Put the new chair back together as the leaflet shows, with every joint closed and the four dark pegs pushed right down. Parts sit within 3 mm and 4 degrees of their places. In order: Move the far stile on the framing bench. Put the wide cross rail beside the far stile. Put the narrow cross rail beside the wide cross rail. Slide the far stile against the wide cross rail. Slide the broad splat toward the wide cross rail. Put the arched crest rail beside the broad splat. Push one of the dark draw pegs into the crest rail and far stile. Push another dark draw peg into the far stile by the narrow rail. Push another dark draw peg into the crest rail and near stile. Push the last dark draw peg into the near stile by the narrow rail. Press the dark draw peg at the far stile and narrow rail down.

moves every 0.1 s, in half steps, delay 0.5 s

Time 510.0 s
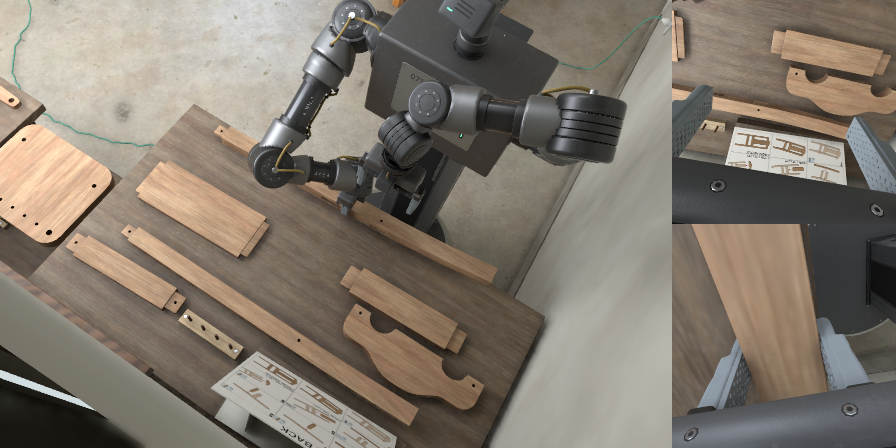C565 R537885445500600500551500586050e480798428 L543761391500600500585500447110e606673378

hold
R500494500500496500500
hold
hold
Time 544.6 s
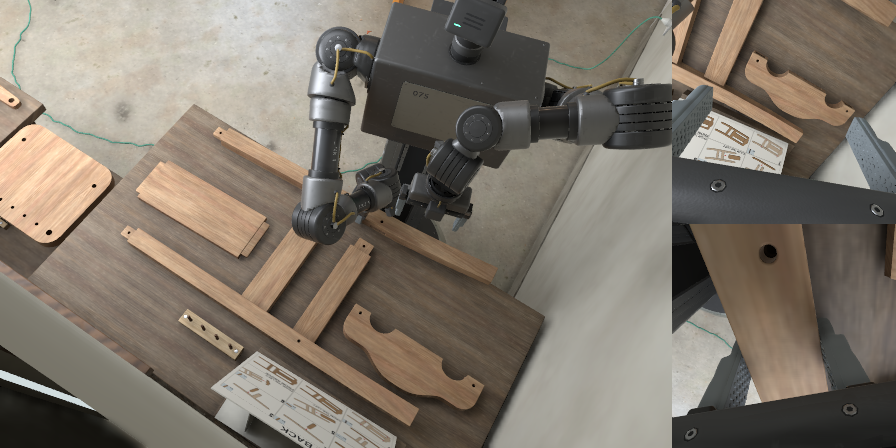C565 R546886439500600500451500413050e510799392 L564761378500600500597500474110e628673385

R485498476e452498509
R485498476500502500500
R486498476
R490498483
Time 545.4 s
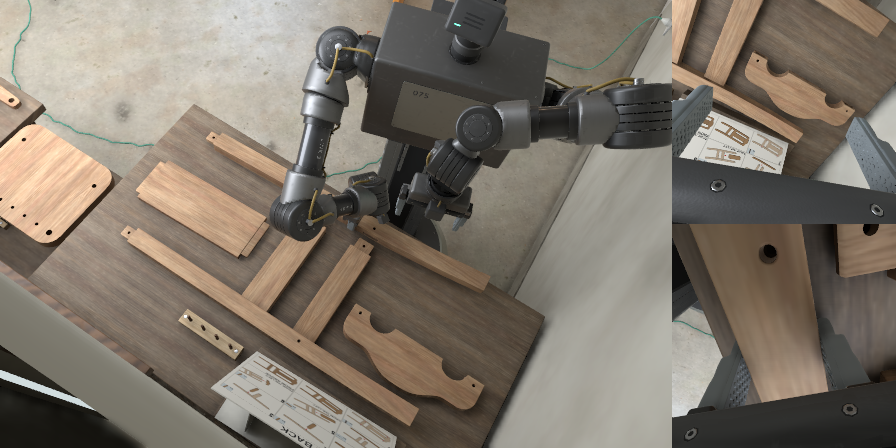C565 R540886432500600500450500414050e495797394 L564761378500600500597500474110e628673384

R496498494
R494498489
R492498483
R492498483
R492498483500500500500
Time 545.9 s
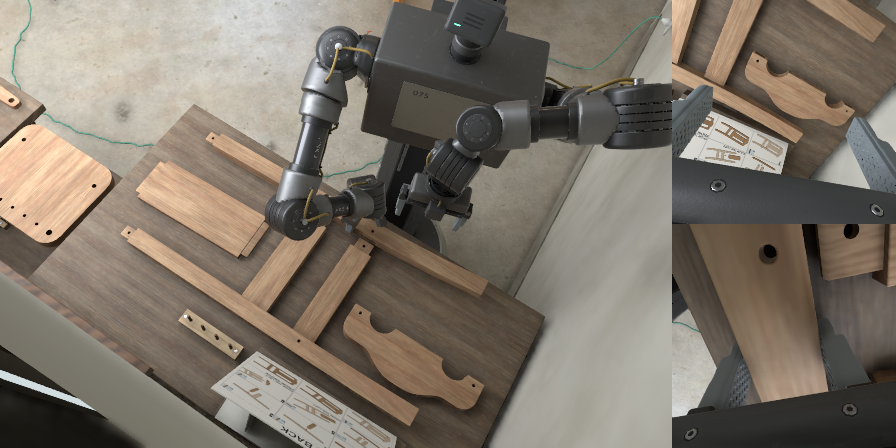C565 R539886431500600500449500414050e494796394 L564761378500600500597500474110e628673384

R490498483500500500500e475498507
R493498486e480502506
hold
hold
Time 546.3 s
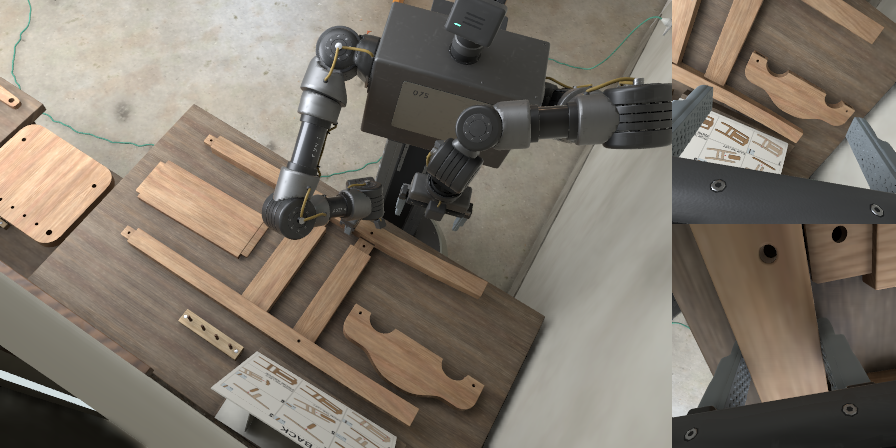C565 R538886429500600500449500414050e491795394 L564761378500600500597500474110e628673384

hold
hold
hold
R498498495500500500500
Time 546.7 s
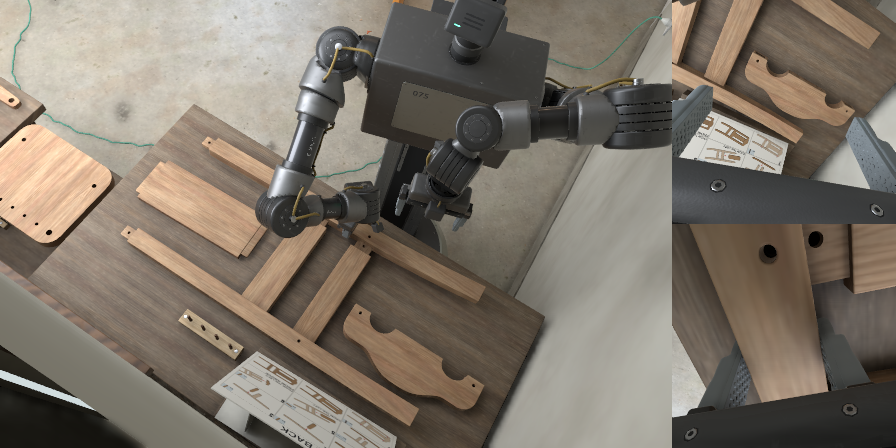C565 R537886427500600500449500414050e488795395 L564761378500600500597500474110e628673385

R495498487500502500500
R490498478500504500500
R487498475
R485498474
R485498476
R488498482
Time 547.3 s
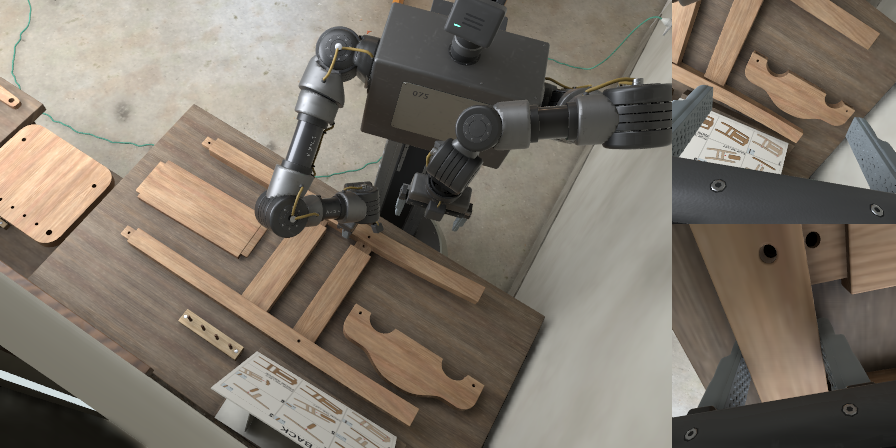C565 R536886426500600500449500414050e487795395 L564761378500600500597500474110e628673385

R492498488
hold
hold
hold
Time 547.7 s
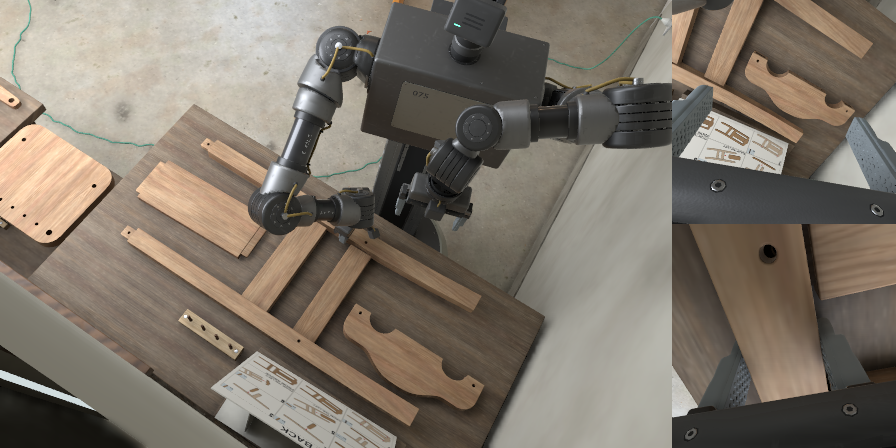C565 R534886422500600500447500415050e483792395 L564761378500600500597500474110e628673385

hold
R496498494498500499524 L499500497500490500500
L499500497500480500500
R497498497 L498500499500470500500
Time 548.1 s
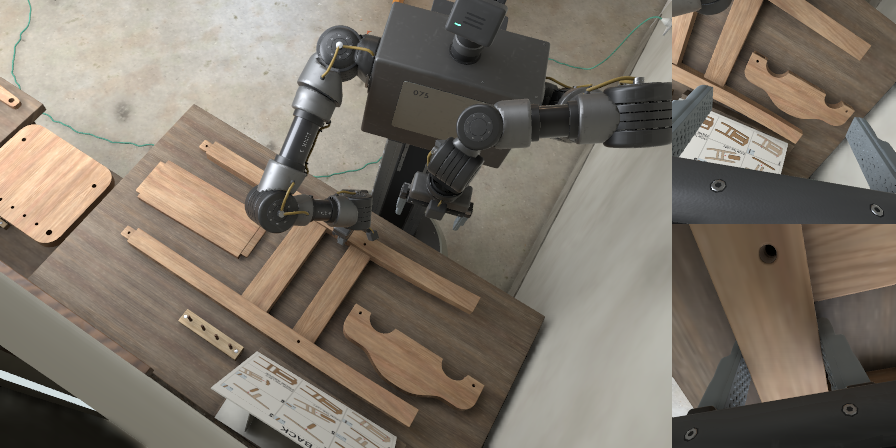C565 R534886421500600501447501415050e482792395 L564760378500600500597500474110e628673385

R500494500500500500500 L498502499500466500500
R502474505 L500502500500460500500
R500448504500500500522 L502500501500456500500
R488430501500506500500 L502498501500452500500
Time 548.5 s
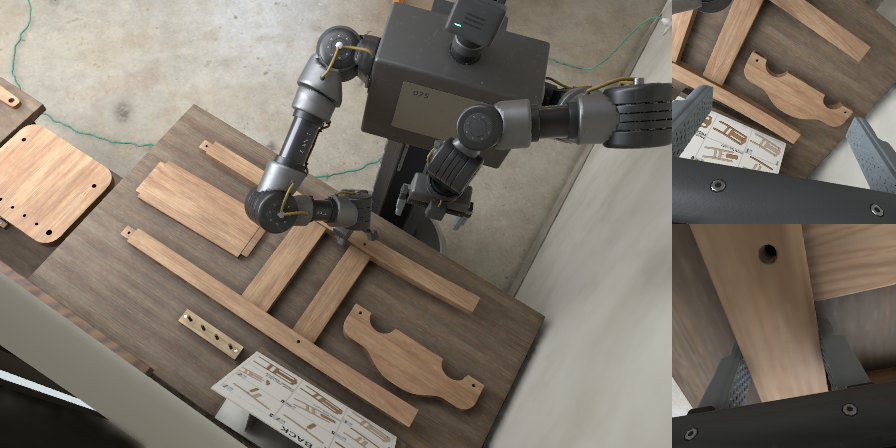C565 R534886421500600500447500415052e482792395 L564760378500600500598500481110e628673384

R472430503499514502500 L502498501500450500500
R455450504502526501500 L500500500500446500500
R441474505502534501500 L497500501500442500500
R432488505500540500500 L497500501500438500500
